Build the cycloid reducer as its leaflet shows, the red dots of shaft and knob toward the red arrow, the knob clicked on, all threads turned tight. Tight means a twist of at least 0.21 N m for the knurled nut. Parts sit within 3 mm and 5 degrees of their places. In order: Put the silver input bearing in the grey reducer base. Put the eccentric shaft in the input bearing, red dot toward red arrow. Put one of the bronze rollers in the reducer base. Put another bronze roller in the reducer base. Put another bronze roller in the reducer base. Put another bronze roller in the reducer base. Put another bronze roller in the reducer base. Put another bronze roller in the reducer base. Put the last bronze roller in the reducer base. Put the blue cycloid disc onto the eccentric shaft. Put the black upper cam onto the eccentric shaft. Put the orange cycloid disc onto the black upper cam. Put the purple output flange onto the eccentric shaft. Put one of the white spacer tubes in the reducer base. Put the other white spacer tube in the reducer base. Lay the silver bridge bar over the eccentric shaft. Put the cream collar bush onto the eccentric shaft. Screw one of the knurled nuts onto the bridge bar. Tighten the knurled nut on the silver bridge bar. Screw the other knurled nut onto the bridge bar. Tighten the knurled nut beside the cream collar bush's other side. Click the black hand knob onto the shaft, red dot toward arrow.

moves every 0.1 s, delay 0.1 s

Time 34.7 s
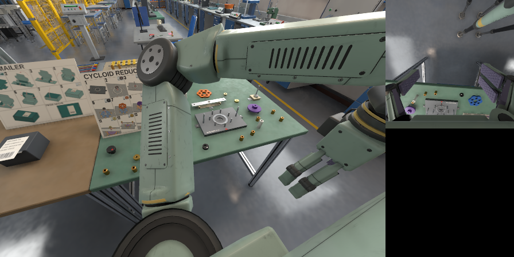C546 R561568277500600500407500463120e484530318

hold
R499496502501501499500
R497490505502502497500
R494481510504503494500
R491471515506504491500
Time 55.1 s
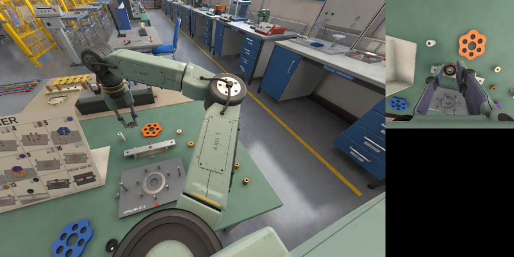C546 R433594348500600500585500552029e518549323

R500500500 B480503500
B466506500
B454509499
B447510499
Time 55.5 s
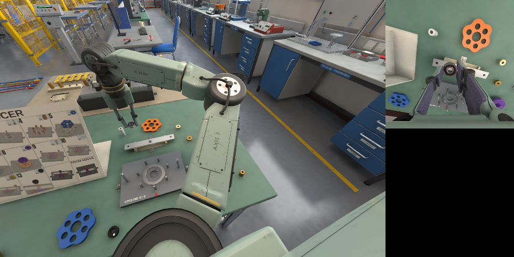C546 R433595348500600499585500552029e517549325

B443510499
B443510500
B445509500
B453508500
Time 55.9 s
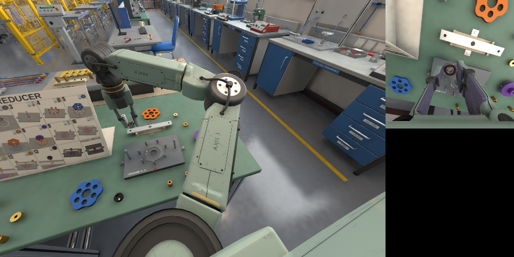C546 R433594348500600500585500552029e517549326

B464507499
B476505499
B490502500
hold
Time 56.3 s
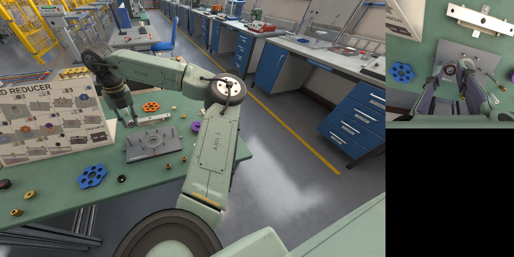C546 R433594348500600500585500552029e518550324

hold
hold
hold
hold
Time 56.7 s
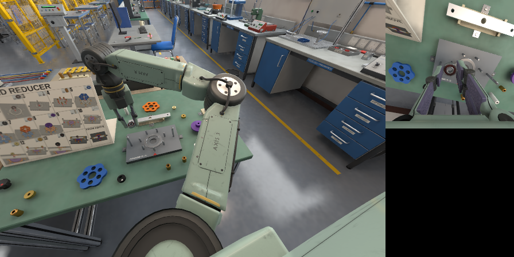C546 R433594348500600500585500552029e518549323

hold
R510505499
R522511498
R533520498
R537527497
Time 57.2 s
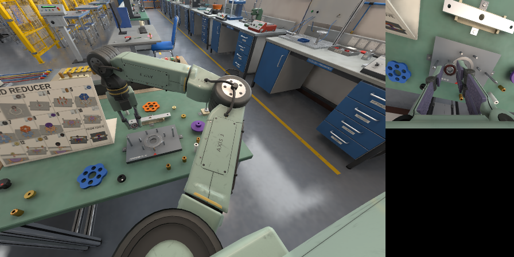C546 R438597348500600500585500552029e523551322

R531535498
R519538499
R509531499
R503521499
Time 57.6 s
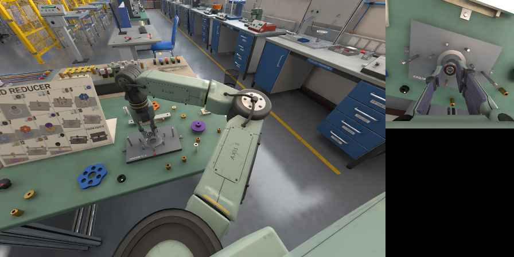C546 R450611347500600500585500552029e535558318

R500510500
hold
R500500500
hold
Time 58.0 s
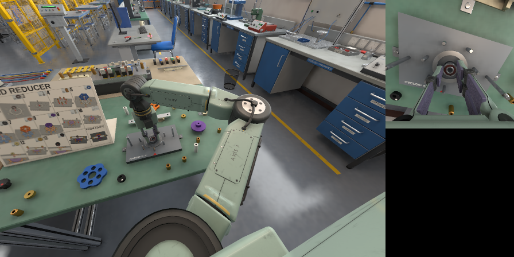C546 R451617347500600500585500552029e536561318

R500500500
R500504500
R500507500501499500500
R500505500
hold
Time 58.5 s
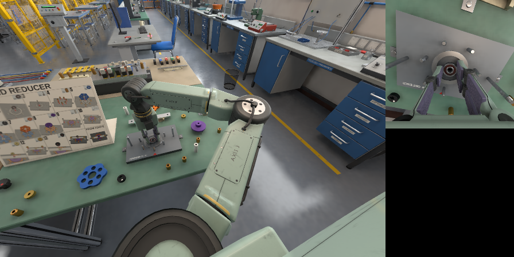C546 R451619347500600500585500553029e537562318

hold
R500502500500500501511
hold
hold
hold
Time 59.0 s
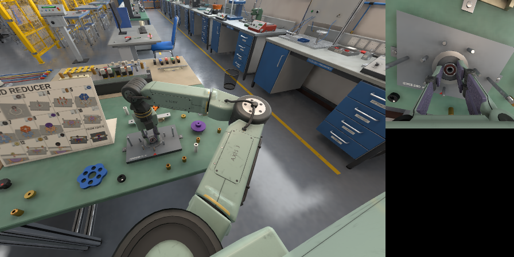C546 R451619347500600501585500553033e537562318

R501502501
hold
hold
hold
R501492501
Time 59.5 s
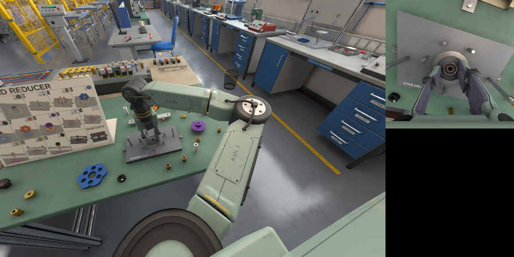C546 R451619346499600501585500553040e537562318

R502480502500500500507
R506467505500501500500
R512461510500502500500
R521463517499504500500
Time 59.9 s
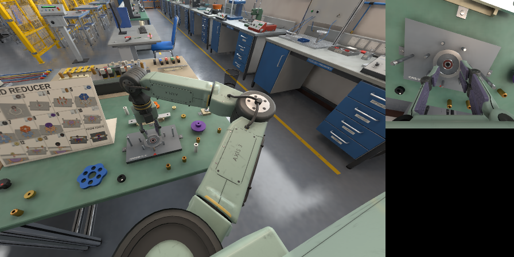C546 R453608348500600501585500552047e537558317

R529469524499506499500e509492492
R534477529500509499500e510495492
R536485530500511500500e511496491
R537490531500512500500
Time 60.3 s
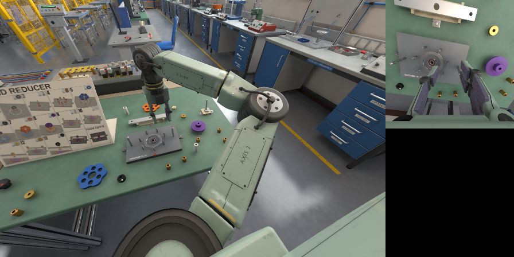C546 R466596359500600500591500542048e541553313

R537493532500513500500
R539495533500514499500
R538496532501514499500
R538496532501515500500
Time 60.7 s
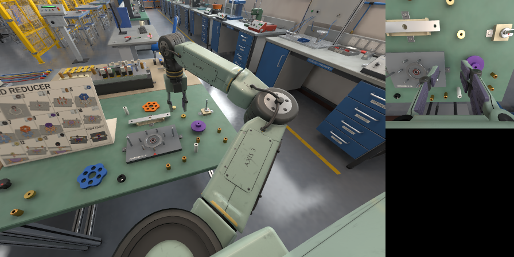C546 R483593373500600499597501523048e544552310

R538496533501515500500
R538496533501513499500
R538496533501512499500
R538496532500510499500
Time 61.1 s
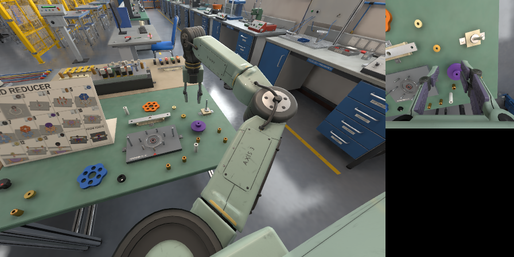C546 R500591387499600500600501502048e543551310

R537496531500508499500
R534501530501506499500
R527508524
R517513515501501499500
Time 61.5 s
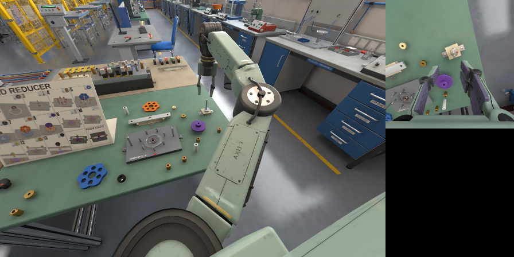C546 R516590400499600499600501491048e537551315

R507513508
R501509503
hold
hold
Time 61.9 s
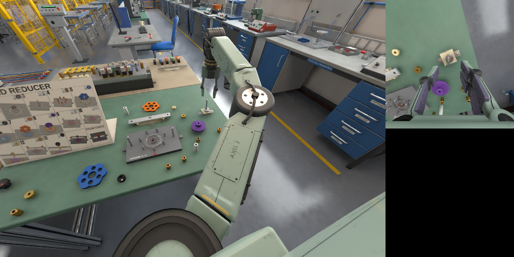C546 R519595403500600500600500490048e535554317

hold
hold
R499509499500496500500
R499518499500493500500
R500523500500493500500
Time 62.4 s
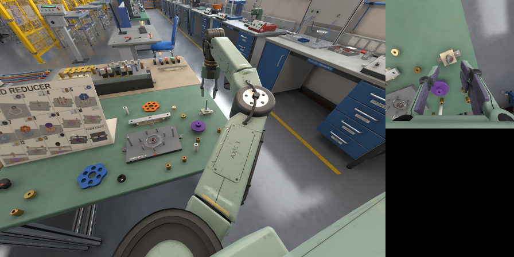C546 R519596403500600500600500493048e536555316

R500523500500495500500
R499525499
R499525500
R500524500
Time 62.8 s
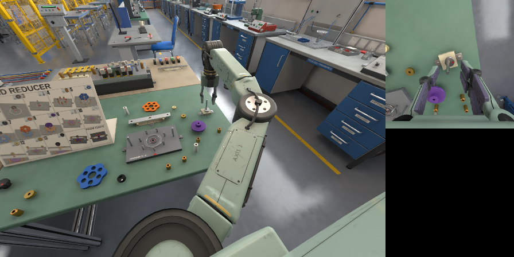C546 R519607403500600500600500500048e539560316

R501523500
R500521500
R500517500
R500509500
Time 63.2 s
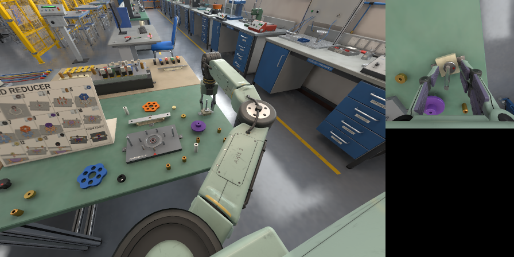C546 R519617403500600500600500500048e540565316

hold
hold
R500500500500500500471
hold
hold
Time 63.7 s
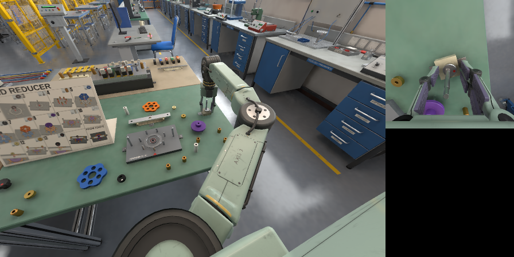C546 R519619403500600500600500500047e541566316

hold
hold
hold
hold
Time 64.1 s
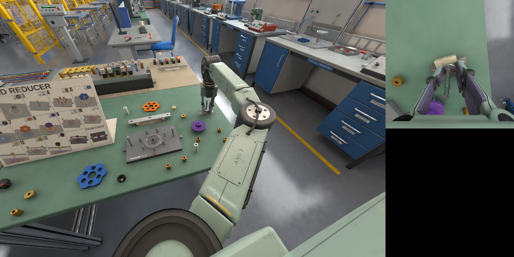C546 R519619403500600500600500500028e541566316

hold
hold
hold
R499489499
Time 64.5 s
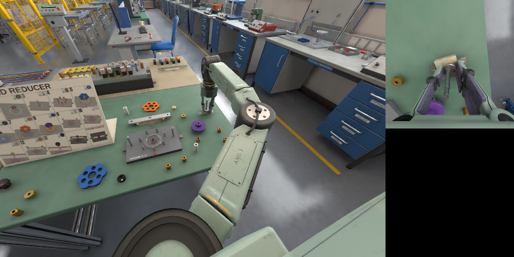C546 R519619403500600500600500500028e541566316

R496477497
R488468490500502500500
R480464483500506500500
R472468476500511500500
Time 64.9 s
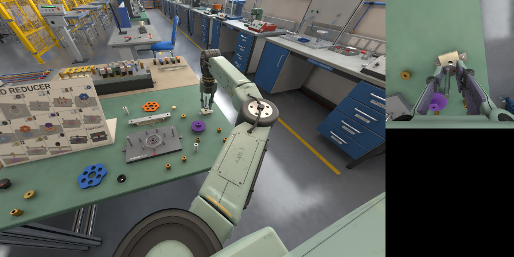C546 R516611401500600500600500499028e541561315

R466475470500515501500
R462483467499518501500
R461488466499522501500e505493494
R460492466499525501500
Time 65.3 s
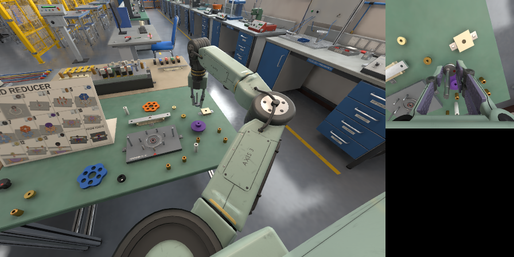C546 R502600389500600501597500478028e545554310

R460494465499526501500
R461495466499527501500
R459495465499528501500
R459495465499528500500
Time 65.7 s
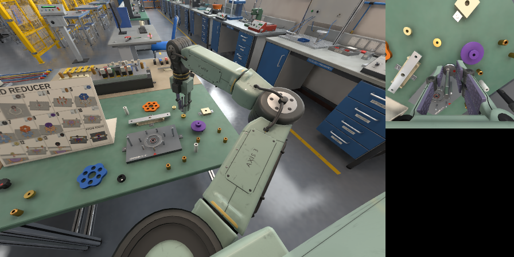C546 R485596374500600501582501442028e545550308

R459496465499527500500
R459500466499524501500
R460505467499522501500
R463514469499519501500e488498508
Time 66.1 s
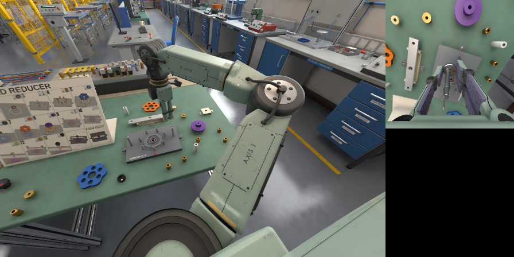C546 R469595360501600501556500417028e541543308

R466524471500516501500
R477533481500511501500
R487535490499506501500
R495529496
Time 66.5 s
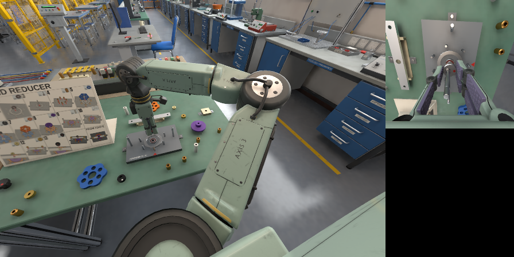C546 R453605347500600501531501405028e536543312

R498520498
R500510500501500500500
R500502500
hold
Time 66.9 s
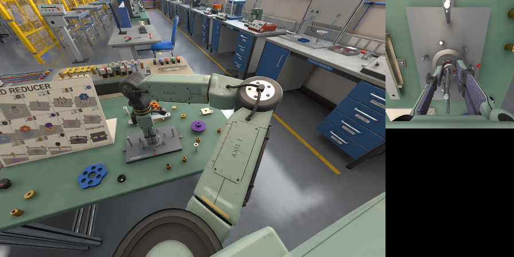C546 R451615346500600500529500404028e536547314

hold
R501502500500499500500
R501504500500498500500
R500505500
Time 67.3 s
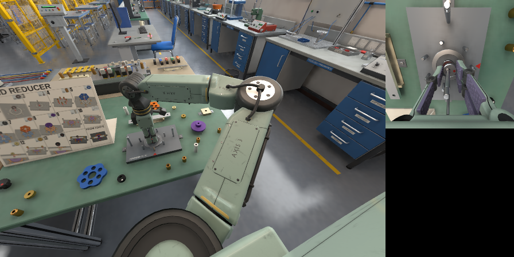C546 R451615346500600501529501404028e536547314

R500505500
hold
hold
hold
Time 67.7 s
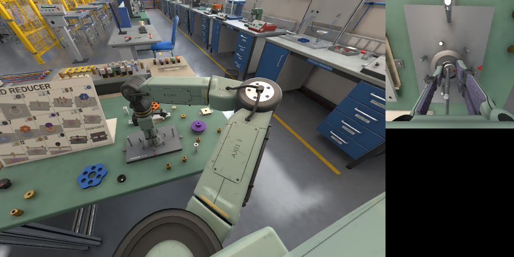C546 R451617346500600501530501405028e536548314

R500502500
R500505500500500500511
hold
hold
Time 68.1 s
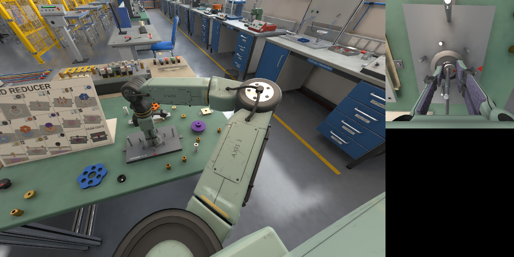C546 R451618346500600501530501405029e536549314

hold
hold
hold
R500491500
R500479500
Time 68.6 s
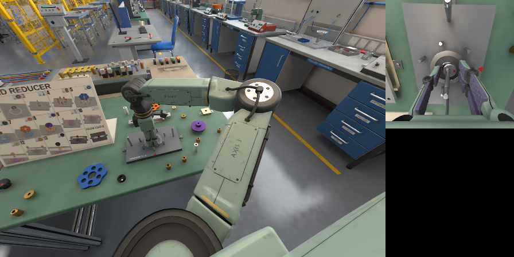C546 R451618346500600501530501405039e536549314

R500467500
R500459499499500500497
R502454496e500492496
R506459490500499500500e506502497
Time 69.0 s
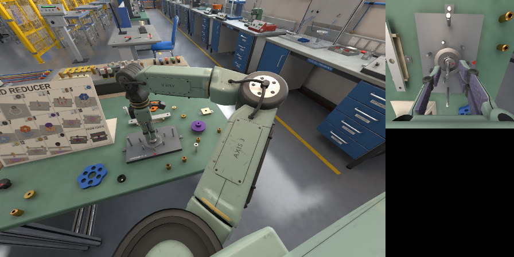C546 R451604346500600500530500405038e536542312

R516479479500497500500e517503490
R524498466500495499500e527503482
R527509460500494499500e531507479
R527514460499493500500
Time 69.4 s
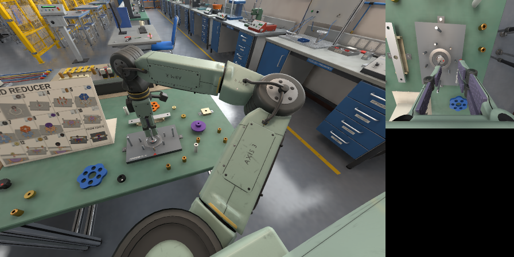C546 R458594336500600501534501406036e543543307

R526518462499492500500
R525521463499493500500
R520525470499495499500e523507478
R515528478499497499500e515506484
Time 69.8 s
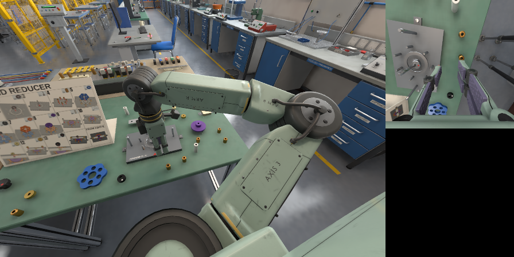C546 R469601320500600501544501410036e556548297

R508523489e509508493
R503516495e504508499
R501509498e501505501
Re501501500
